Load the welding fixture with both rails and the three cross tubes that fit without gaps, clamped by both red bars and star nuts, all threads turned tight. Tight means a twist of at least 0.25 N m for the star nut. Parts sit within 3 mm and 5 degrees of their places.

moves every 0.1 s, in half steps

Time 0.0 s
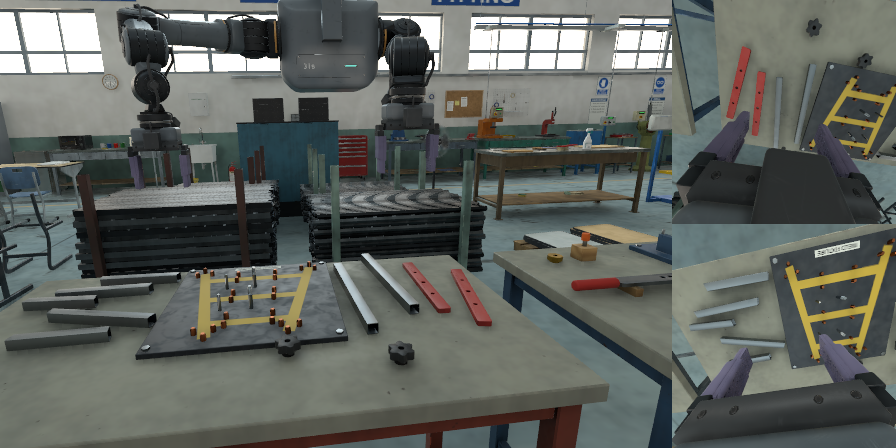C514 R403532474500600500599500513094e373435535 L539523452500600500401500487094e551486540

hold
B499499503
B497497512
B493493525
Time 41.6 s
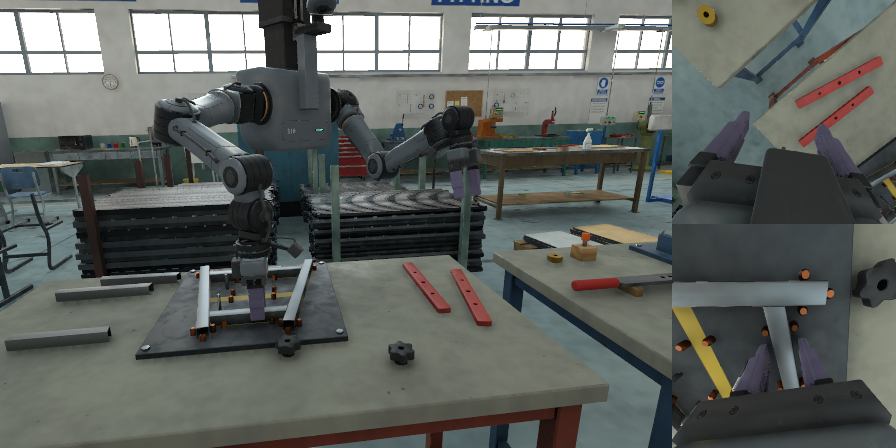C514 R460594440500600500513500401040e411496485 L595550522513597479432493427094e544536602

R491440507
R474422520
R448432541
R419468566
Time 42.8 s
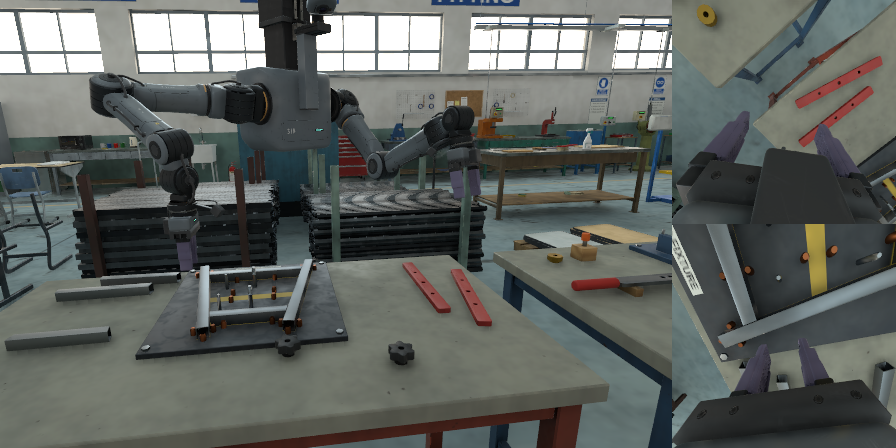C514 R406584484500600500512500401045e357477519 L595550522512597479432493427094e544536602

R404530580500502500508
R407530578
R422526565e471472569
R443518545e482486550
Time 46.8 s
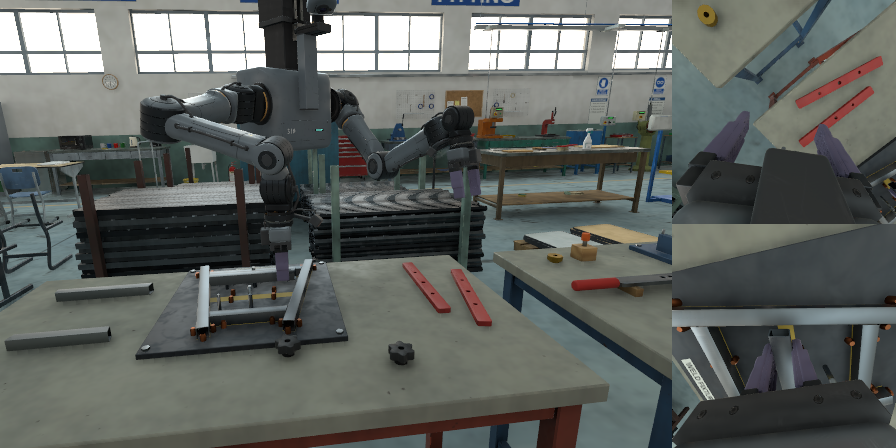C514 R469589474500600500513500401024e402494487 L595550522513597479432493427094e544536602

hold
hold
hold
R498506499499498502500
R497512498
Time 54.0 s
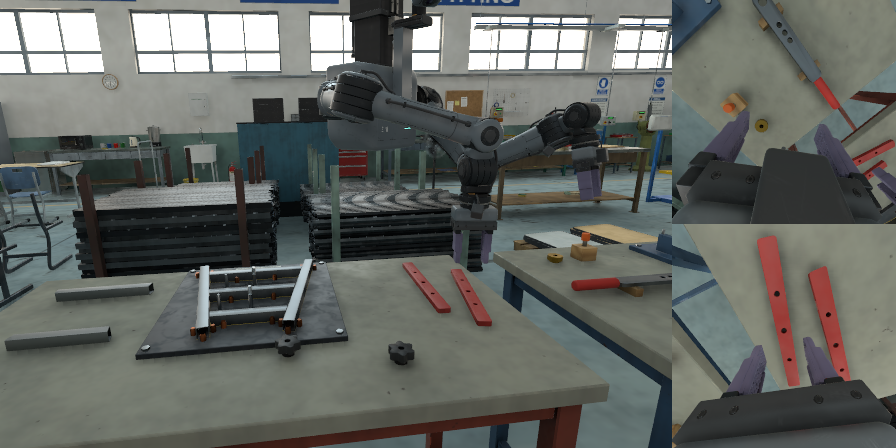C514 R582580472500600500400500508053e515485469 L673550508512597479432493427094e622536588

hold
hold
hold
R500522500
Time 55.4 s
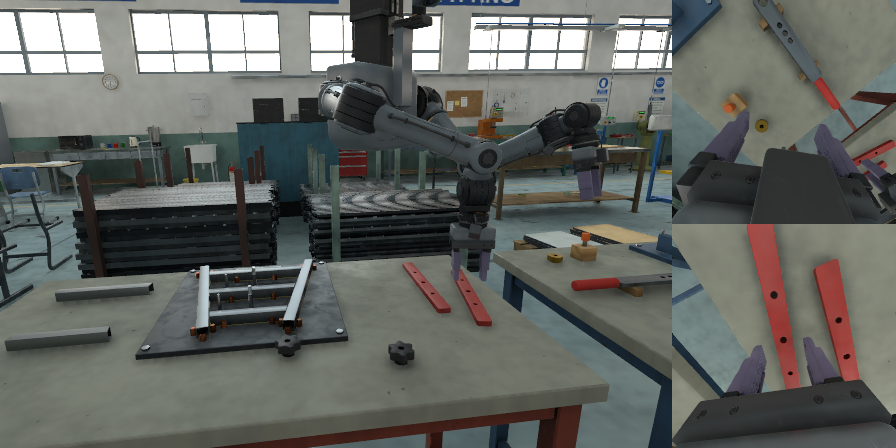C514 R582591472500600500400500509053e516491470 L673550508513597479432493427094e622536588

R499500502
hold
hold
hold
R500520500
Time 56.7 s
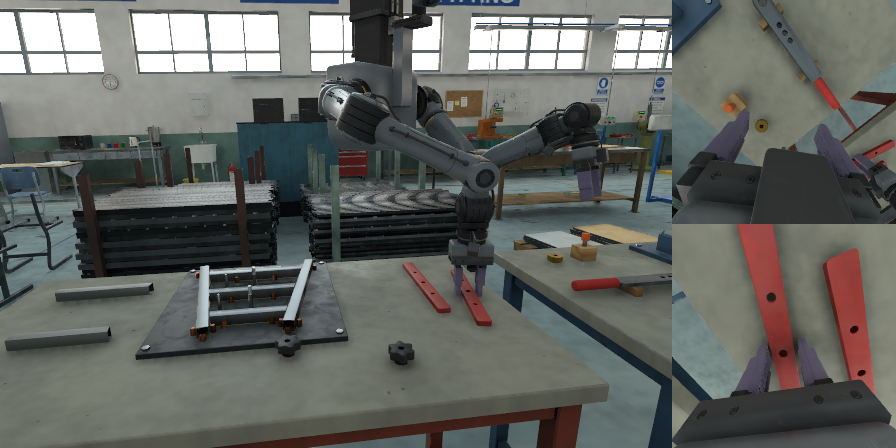C514 R582601472500600500400500509032e518496471 L673550508513597479432493427094e622536588

R500500500500500500468
hold
R500496500
R500480500
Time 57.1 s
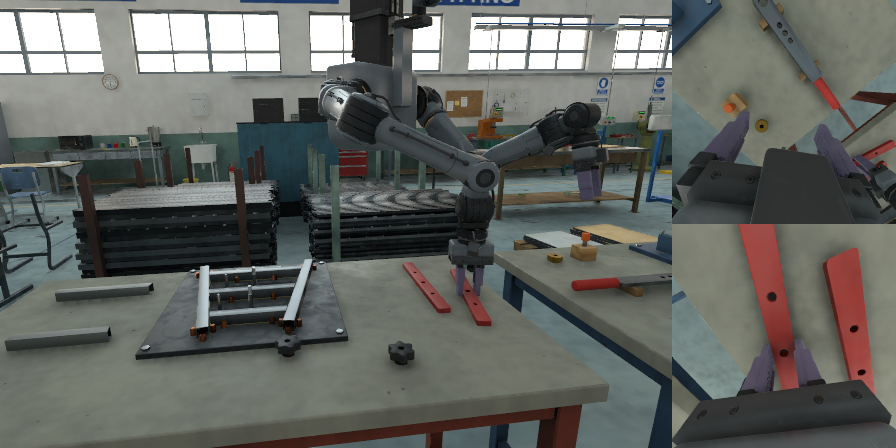C514 R582601472500600500400500509030e518496471 L673550508513597479432493427094e622536588

R500456500
R498426499e483460493
R488406500500502500500e473450491
R455416501500514500500e445458491
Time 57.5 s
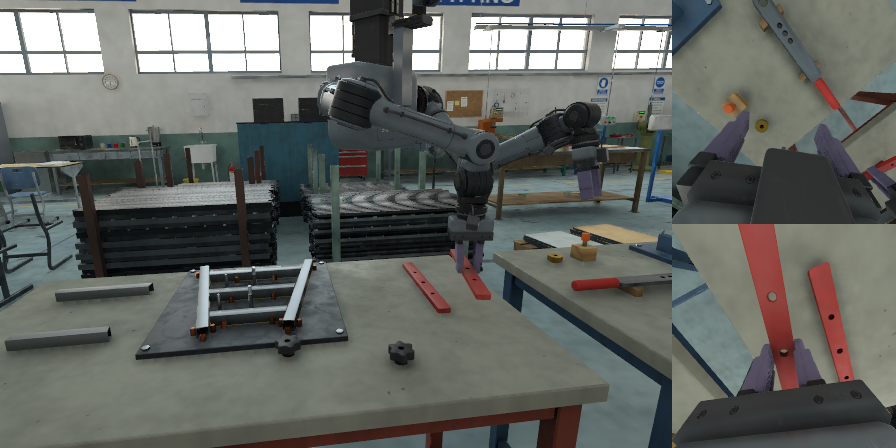C514 R581587472501600500400501510030e514489469 L673550508513597479432493427094e622536588

R420442506502524501500e415474494
R394470509502530501500e392488501
R382490511500534500500e385494509
R379500512500534500500
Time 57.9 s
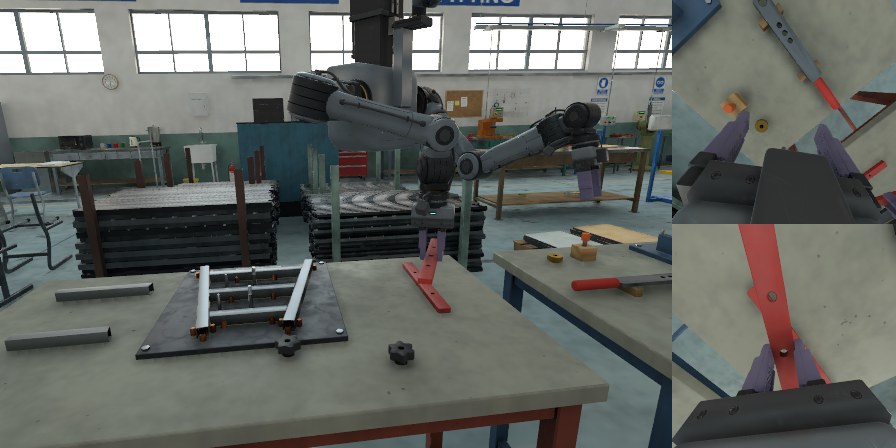C514 R556579474501600500406501535030e491485469 L673550508512597479432493427094e622536588

R379500512502534501500
R379498512502534501500
R380498510500534500500
R380500510500536500500
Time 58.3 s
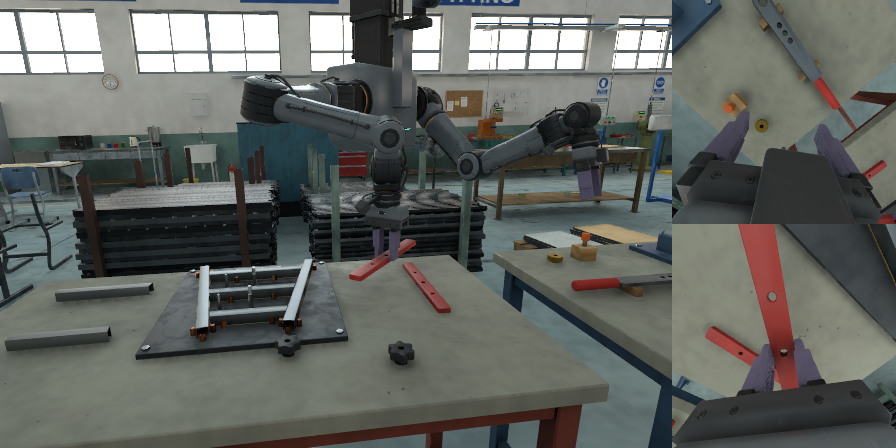C514 R529579477501600500419501558030e464485479 L673550508512597479432493427094e622536588

R378500509502536501500
R378500509502534501500
R380498510499534502500
R381500513499534502500
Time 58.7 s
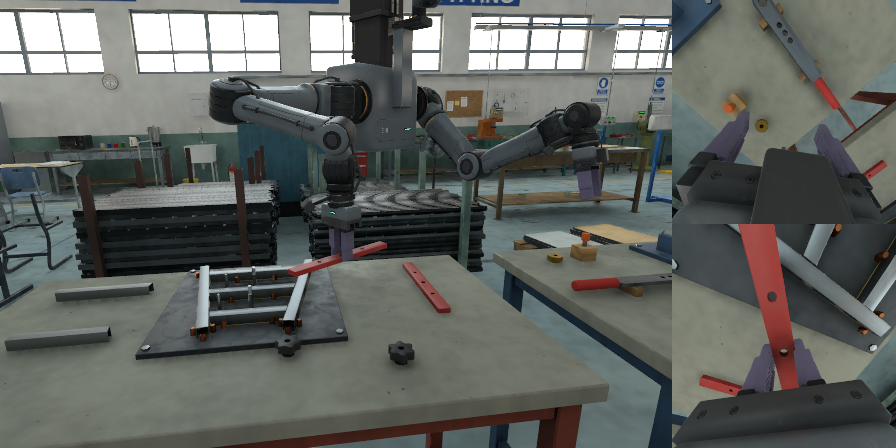C514 R502579479500600500438500578030e440484498 L673550508512597479432493427094e622536588

R382500511500534500500e426474605
R380498510500536500500
R378498509500536500500
R378500509500534500500
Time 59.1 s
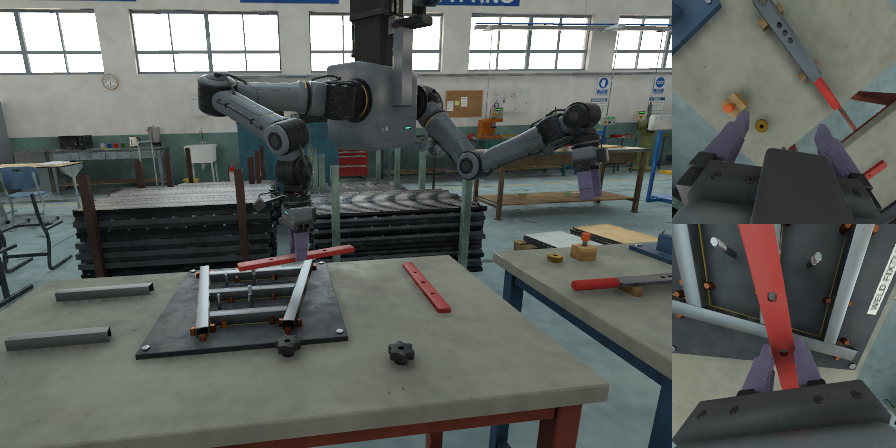C514 R475579482501600500461500592030e425478521 L673550508512597479432493427094e622536588

R380498510499534502500e473486593
R384498511499534502500e482492582
R397500509500530500500
R431512506500520500500
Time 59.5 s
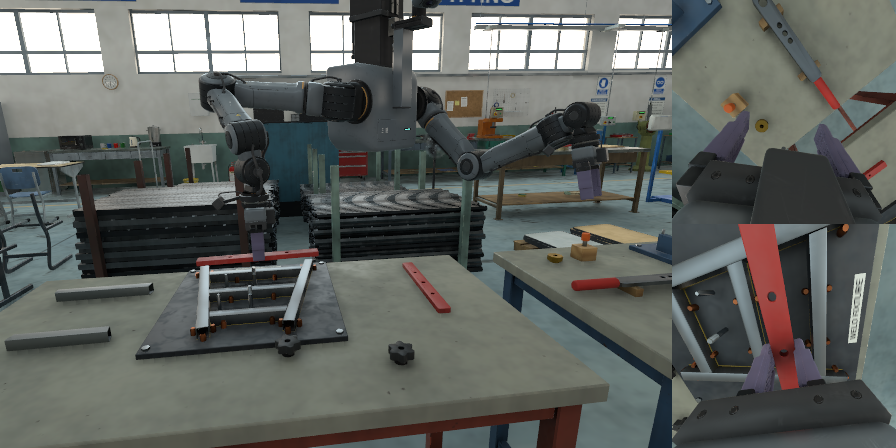C514 R451580484501600500484500599030e421475540 L673550508512597479432493427094e622536588

R467524501499510502500
R488516500
R497504501
hold
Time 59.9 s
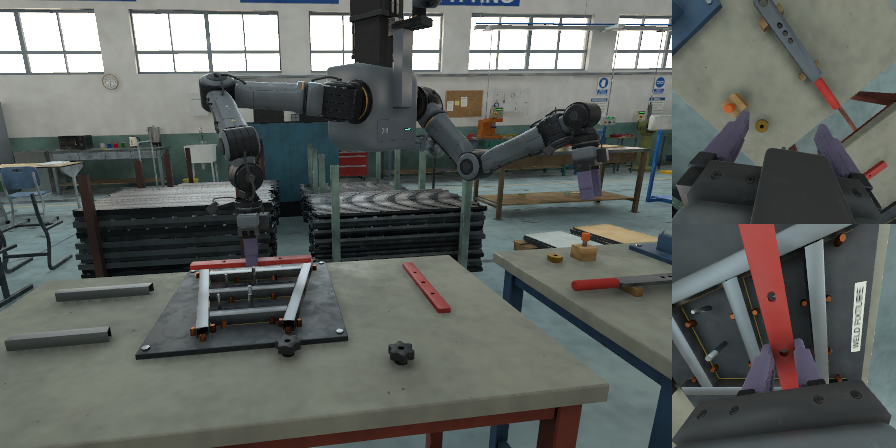C514 R448583484500600500487500599030e420476541 L673550508513597479432493427094e622536588

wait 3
R501498498
hold
R501498498
hold
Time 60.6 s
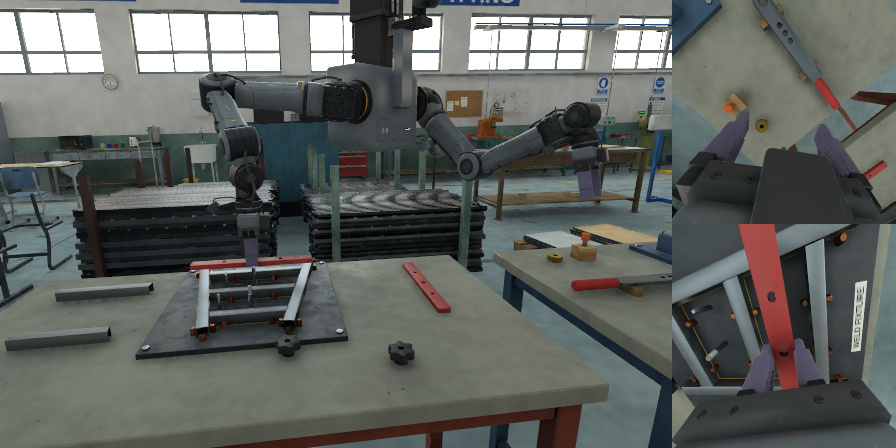C514 R449583484500600500486500599030e420476541 L673550508513597479432493427094e622536588

hold
R500504500501500498500
R500508500
hold
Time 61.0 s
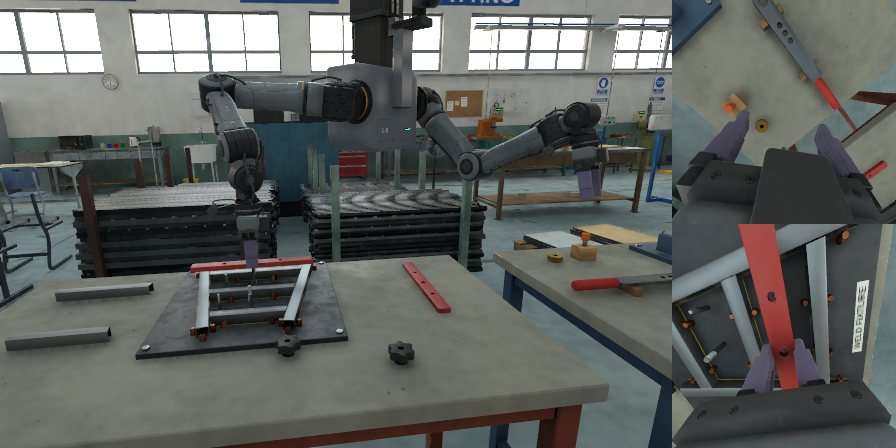C514 R449584484501600500487500599030e420476540 L673550508513597479432493427094e622536588

hold
R502498501
hold
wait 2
R499500502502502501500
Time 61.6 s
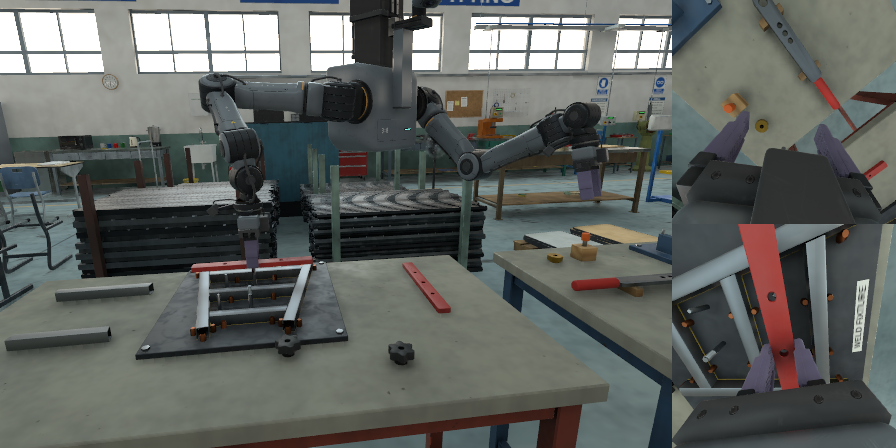C514 R449584484501600500486500599030e420476540 L673550508513597479432493427094e622536588

hold
R500502500
R500506500
R500510500
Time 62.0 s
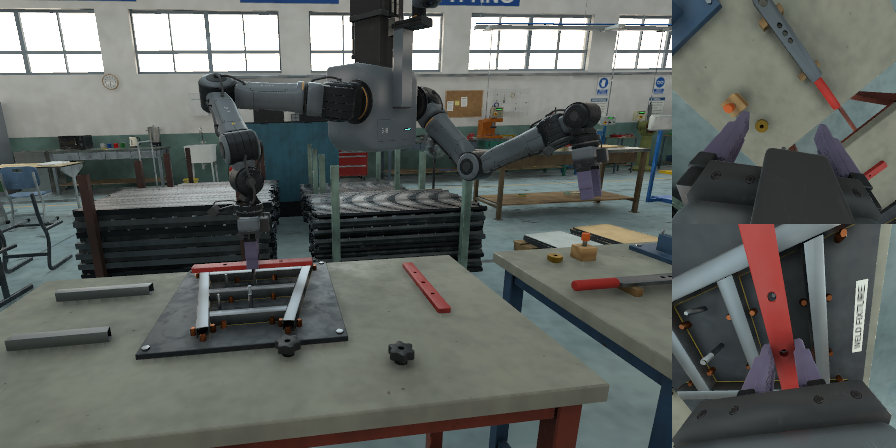C514 R449585484500600501487499599030e421477540 L673550508513597479432493427094e622536588

R498512499
R498514499
R500514500499500502500e500512496
R501514498
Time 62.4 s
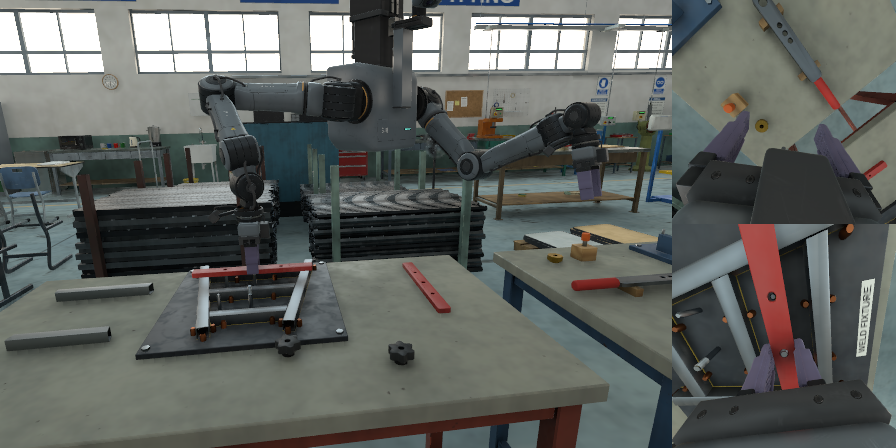C514 R449588484500600501487499599030e421478538 L673550508513597479432493427094e622536588

R500516500
R498512499
R500508500
R500506500
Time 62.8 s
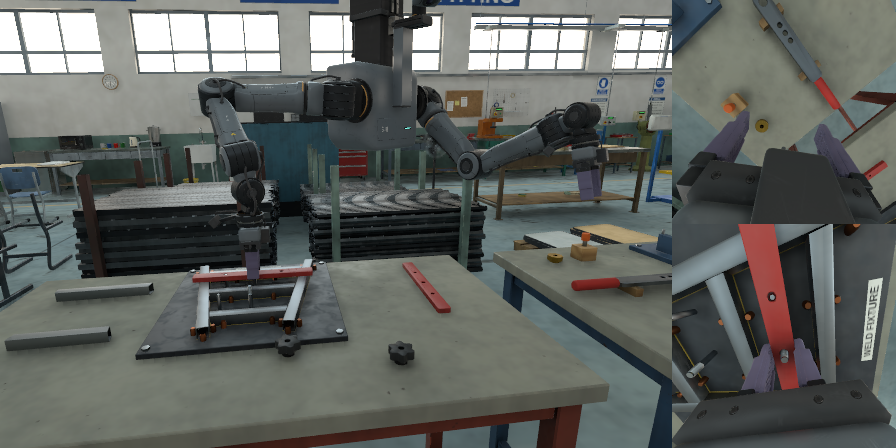C514 R449592484499600500487500599030e421480537 L673550508513597479432493427094e622536588

R500504500
hold
hold
R500502500500500500515
hold
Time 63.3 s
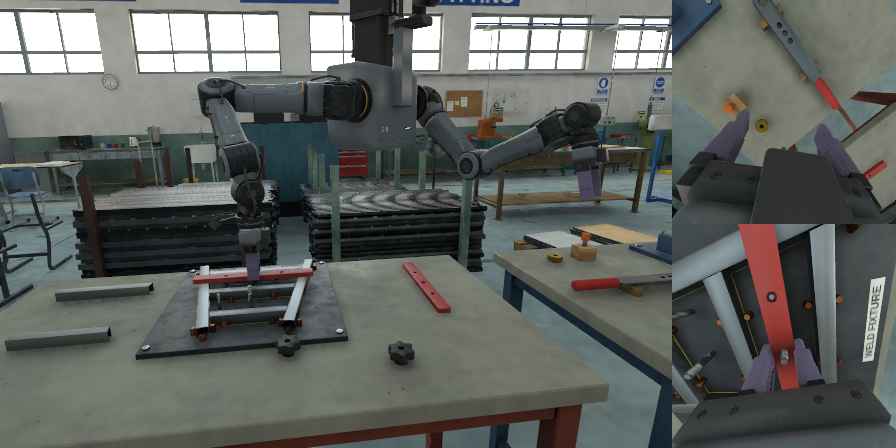C514 R449592484500600500487500599030e421480537 L673550508513597479432493427094e622536588

hold
hold
hold
hold
R500488500
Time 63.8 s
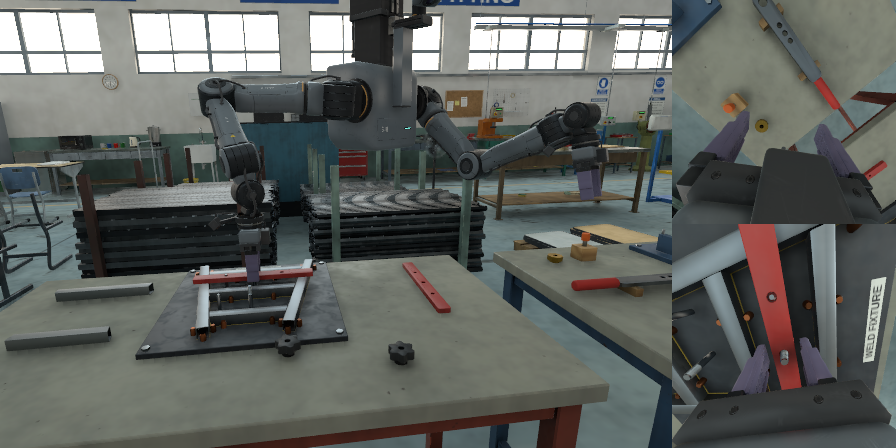C514 R449592484500600500487500599045e421480537 L673550508513597479432493427094e622536588

R500468500
R516452500500492500500e499482509
R550444502500480500500e502484497
R585456502500466500500e506494474
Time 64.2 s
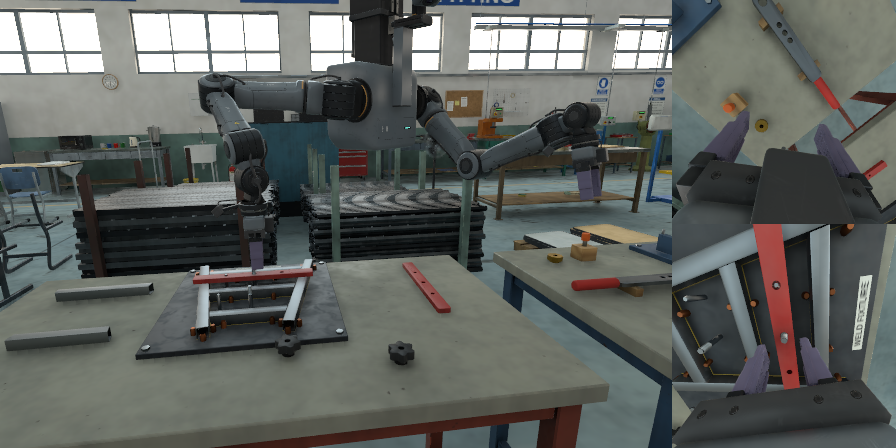C514 R454583484500600500480500598045e421476538 L673550508512597479432493427094e622536588

R610480503500456500500e514508441
R622498502502450501500e522510413
R625506502500448500500e532512398
R626510503501450498503e547518389
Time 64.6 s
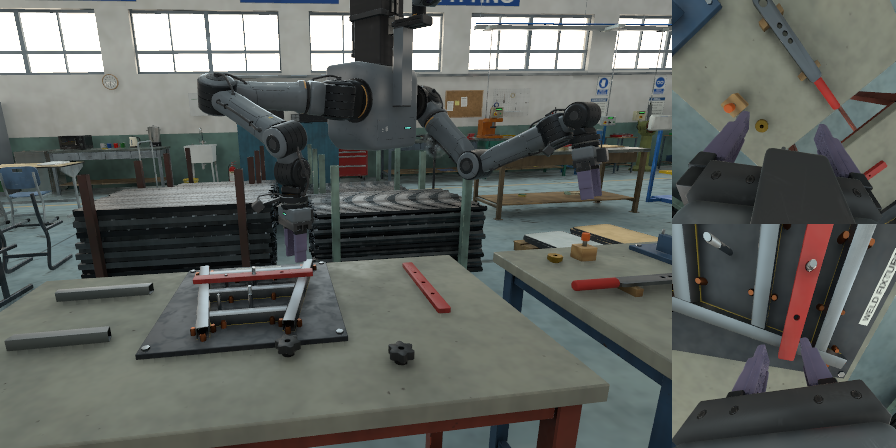C514 R480581485499600500446500584045e426478521 L673550508513597479432493427094e622535588

R625512505501450498500e559522384
R623516504500450500504e576526384
R625516502500450500500
R622518502500450500500
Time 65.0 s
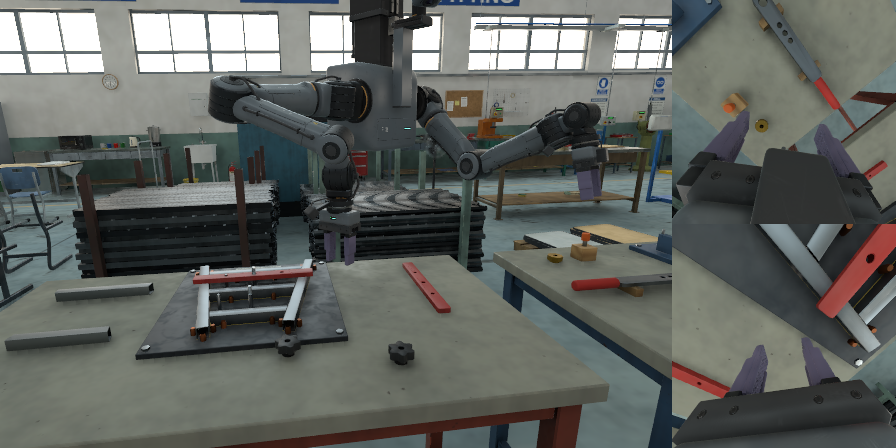C514 R508584486499600500418500557049e443483495 L673550508513597479432493427094e622536588

R622518502501450498500
R623518504501450498504
R623518504500450500500e629516428
R621518504500450500500
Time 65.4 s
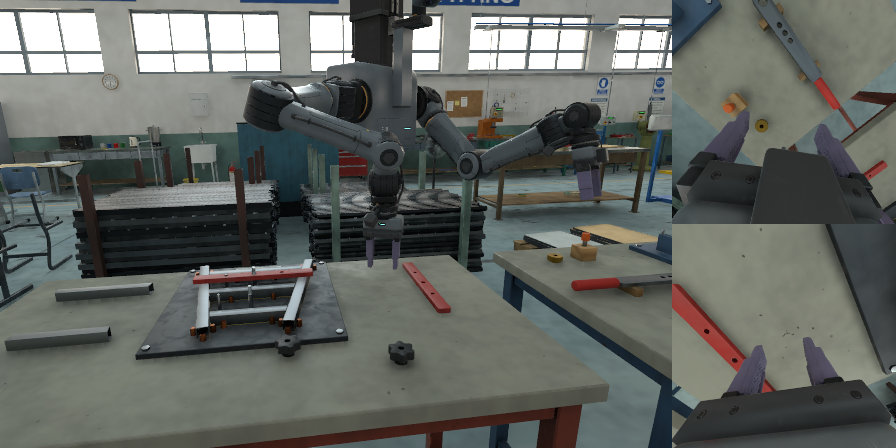C514 R535588486499600500402499522053e470488476 L673550508513597479432493427094e622536588

R616516501500452500500
R596514503500462500500
R568510503501474498500
R538506502501484498503
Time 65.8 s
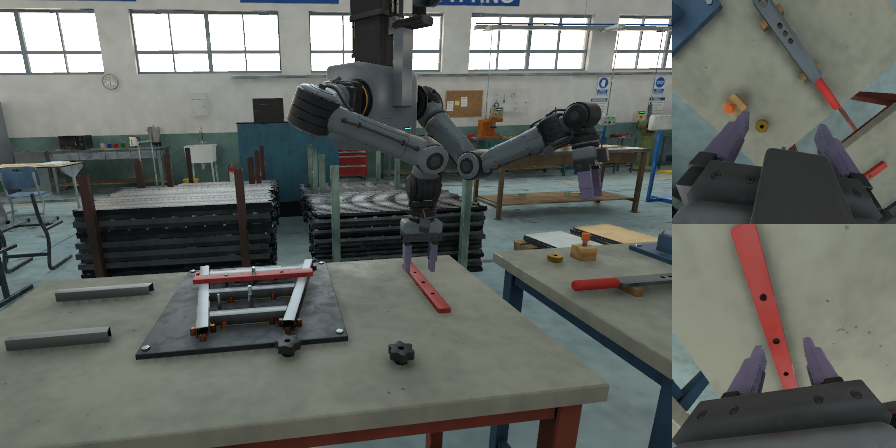C514 R556591487499600501400499492053e493491470 L673550508513597479432493427094e622536588

R514502499
R503500499498498499500
hold
hold
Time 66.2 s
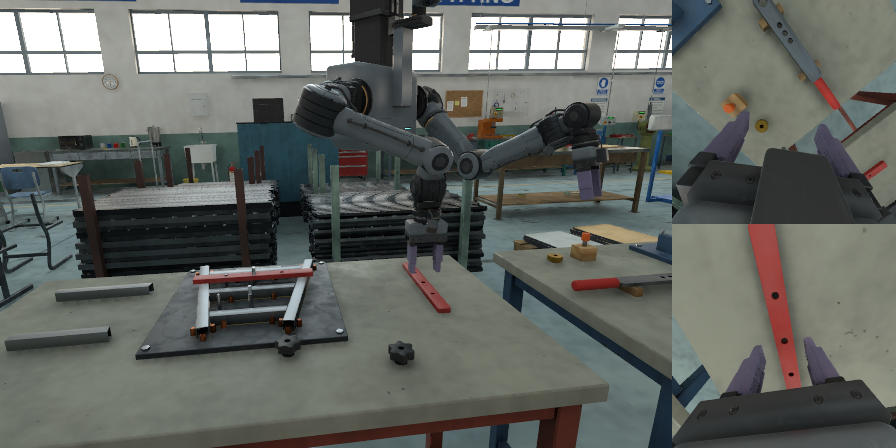C514 R558592487500600500401500489055e494492469 L673550508513597479432493427094e622536588

hold
hold
R500520500
R499540502
R499544502
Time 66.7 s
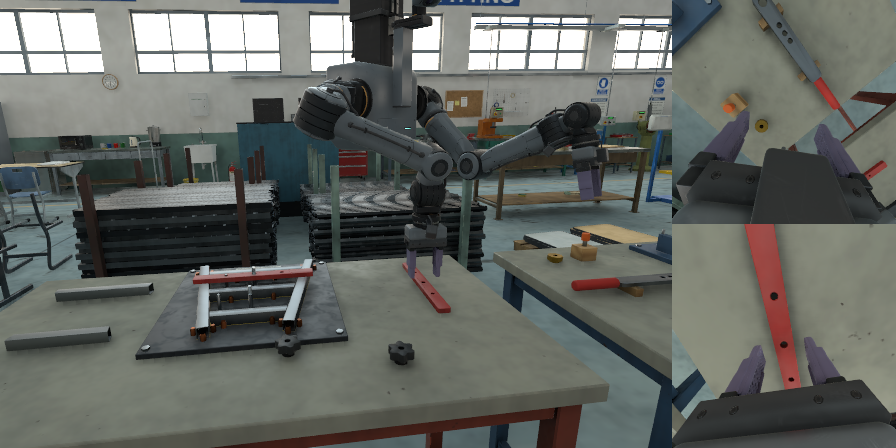C514 R558596487500600500401500489056e495494470 L673550508513597479432493427094e622536588

R500540500500500500460
R500524500500500500460
R500508500500500500460
hold
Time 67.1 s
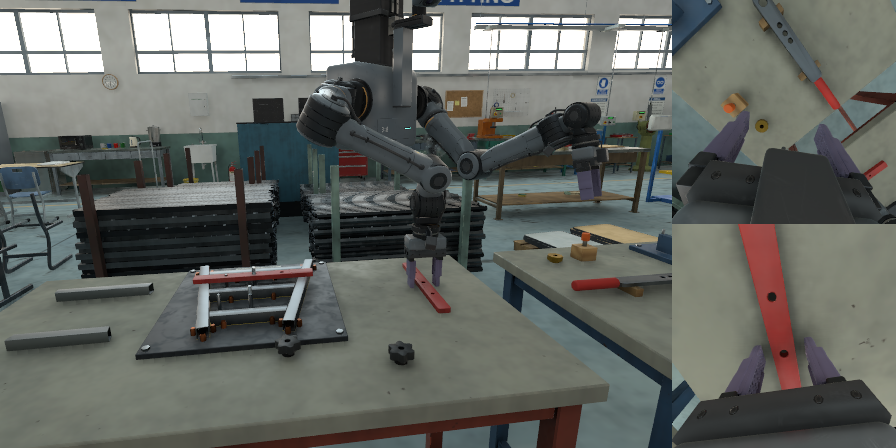C514 R558602487499600500401500489056e497496470 L673550508513597479432493427094e622536588

hold
hold
hold
hold
hold
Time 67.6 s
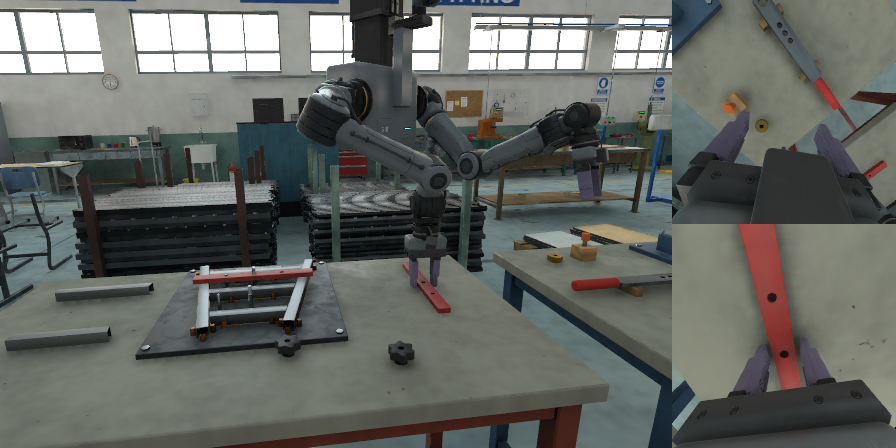C514 R558602487500600500401500489036e497496470 L673550508513597479432493427094e622536588

R500500500500500500460
R500500500500500500470
hold
R500496500
R500478500
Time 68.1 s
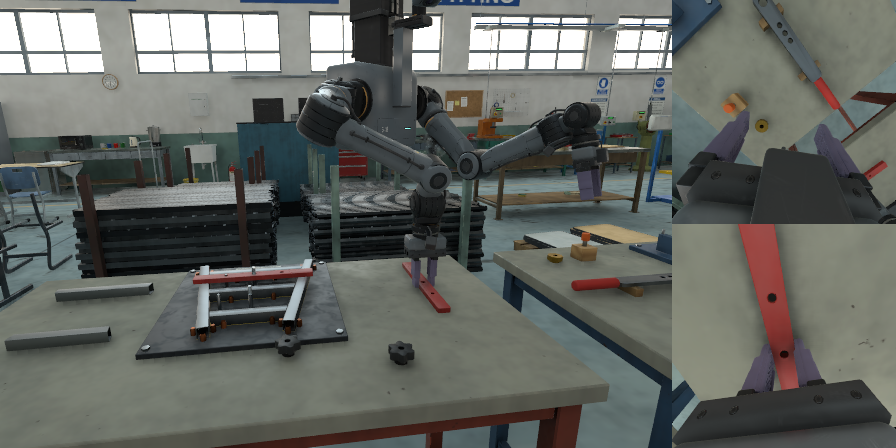C514 R558601487499600500401499489030e497496470 L673550508513597479432493427094e622536588

R500454500
R497426498500502500500e483462497
R487406495500506500500
R454418484500520500500
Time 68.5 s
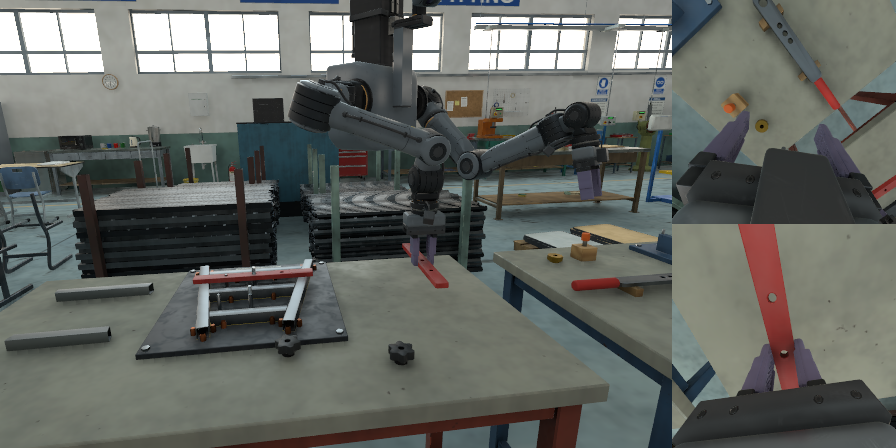C514 R556584486500600500400500493030e492489469 L673550508513597479432493427094e622536588

R418444474500534500500
R394472467502544501500
R384490464502548501500
R383498463500550500500
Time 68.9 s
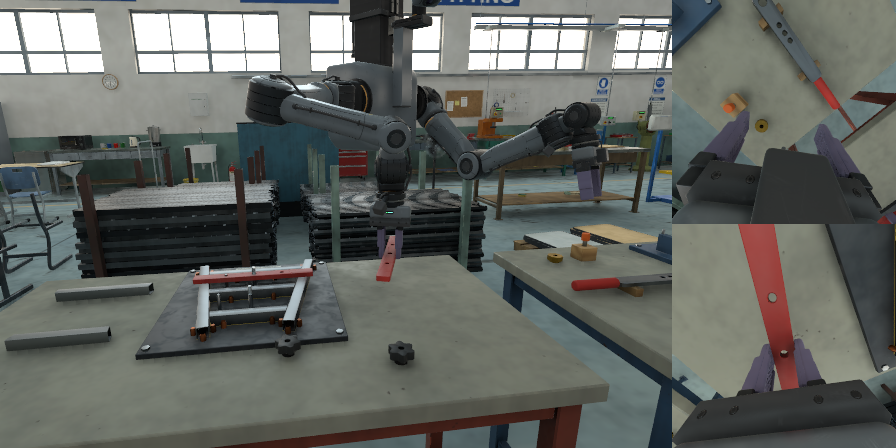C514 R532579479500600501404500527030e467485477 L673550508512597479432493427094e622536588

R381498465499550502500
R381498465499550502500
R383500463500550500500
R383500463500550500500e425496576
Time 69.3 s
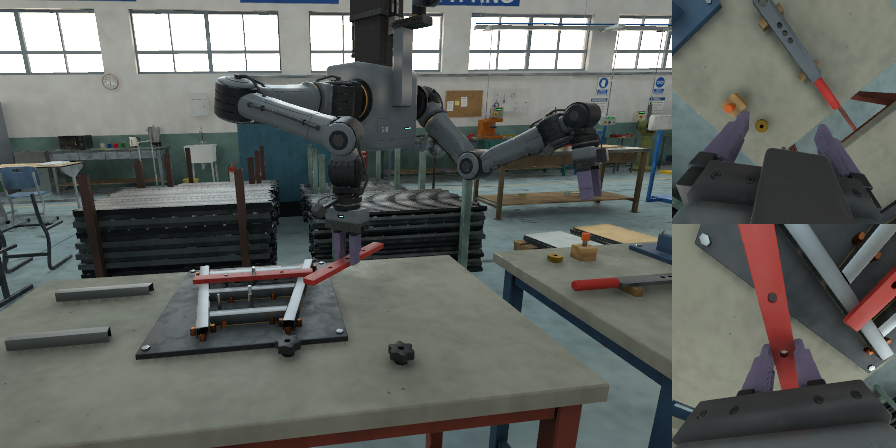C514 R505579471500600501422500562030e444483493 L673550508512597479432493427094e622536588

R383498463499548502500e435500575 Le501502498
R383498463499548502500e449496567
R383498463500550500500e458482559
R380500464500550500500e469480552
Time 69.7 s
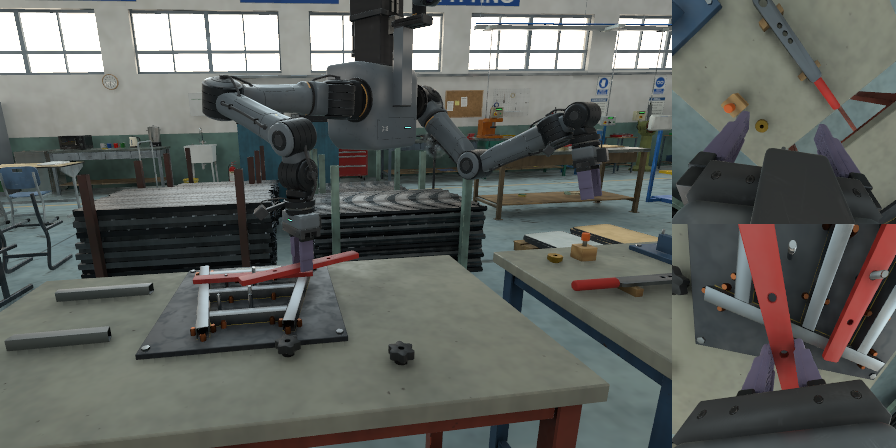C514 R479579463500600501451499587030e432482508 L673550508513597479432493427094e622536588

R383498463499550502500e474488543
R386498465499548502500e482498534
R398498468499542502500
R432512478499528502500
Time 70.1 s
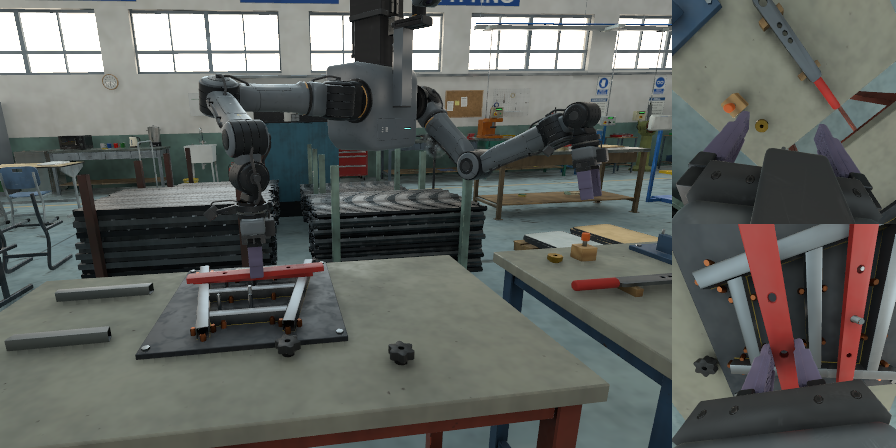C514 R455579455500600501483499599030e428480516 L673550508513597479432493427094e622536588

R465524489499514502500
R489518496500506500500
hold
hold
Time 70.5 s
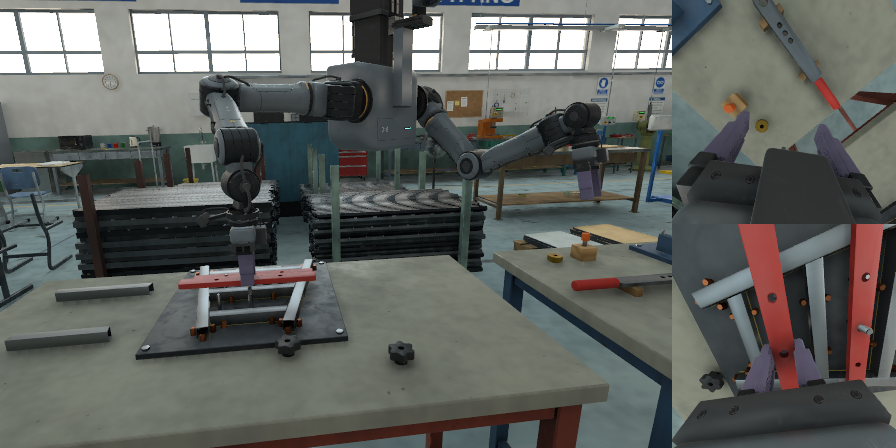C514 R453583454500600500487500599030e428480515 L673550508513597479432493427094e622536588

hold
R500502500
R500506500
R500508500
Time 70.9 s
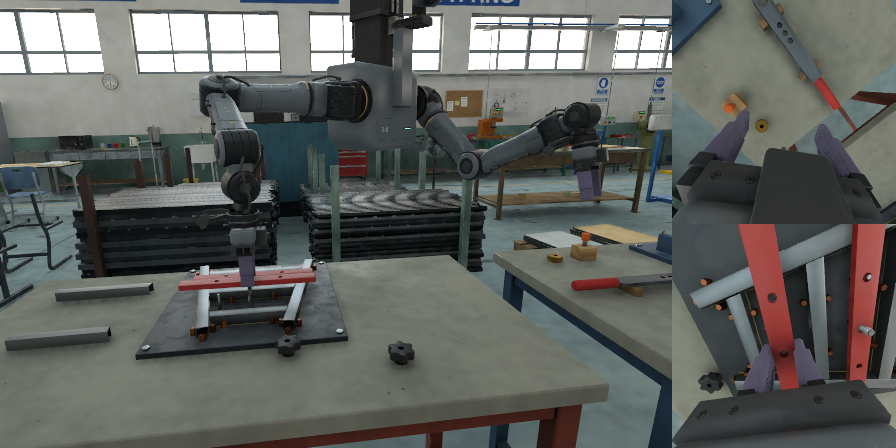C514 R453584455500600501487499599030e429480515 L673550508513597479432493427094e622536588

R500510500
R500512500
R500514500
R500514500
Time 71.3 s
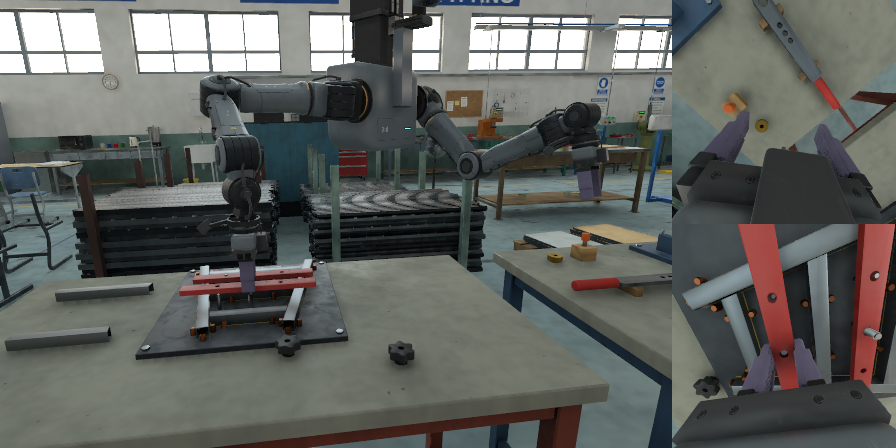C514 R453587455500600501487499599030e429481514 L673550508513597479432493427094e622536588

R500512500
R498514499
R498514499
R500512500
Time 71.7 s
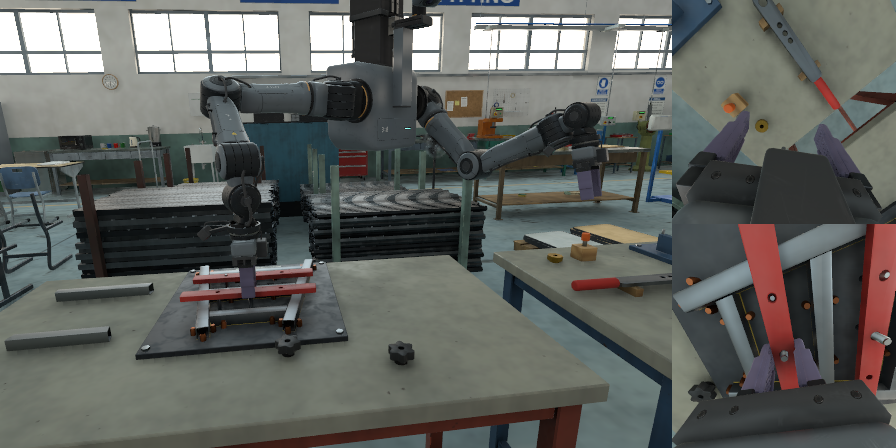C514 R452591455500600501487499599030e430481512 L673550508513597479432493427094e622536588

R501510498
R501506498
R500504500
hold
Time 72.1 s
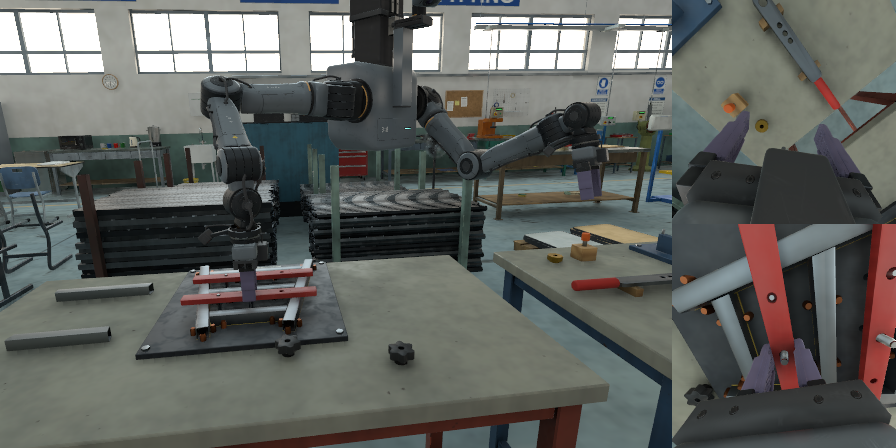C514 R453592455500600501487499599030e430482511 L673550508513597479432493427094e622536588

hold
hold
R498500499500500500515
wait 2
R500500500
hold
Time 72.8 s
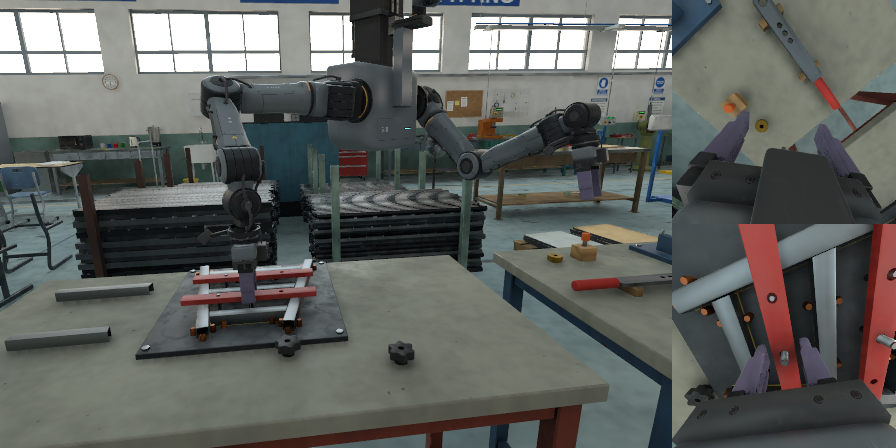C514 R452592455500600500487500599045e430482511 L673550508513597479432493427094e622536588

hold
R500488500
R500470500e489502514
R508454486500492500500
